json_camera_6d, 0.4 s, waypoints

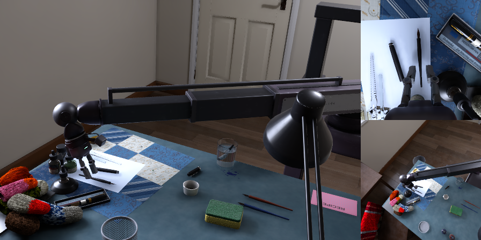R -275 162 1184, 31 91 28, -38 39 -84, 21. Camera 703, 4 -90 -44
{"arm": {"position": [-0.275, 0.162, 1.184], "rotation": [0.870, -0.154, -0.469, -0.384, 0.387, -0.839], "gripper": 0.021}}

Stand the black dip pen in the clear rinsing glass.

{"arm": {"position": [-0.278, 0.167, 1.190], "rotation": [0.898, -0.070, -0.435, -0.377, 0.391, -0.840], "gripper": 0.016}}
